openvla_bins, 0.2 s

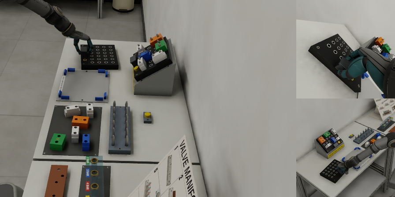R -286 -209 1814, 2 82 56, 99 -11 12, 20, tips 13 21 104, 18 53 106, 3 54 105. Base. Camera 880, 8 -83 -55

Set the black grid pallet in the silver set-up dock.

128 126 127 128 128 128 12 128 134 125 128 124 126 128 125 127 128 128 128
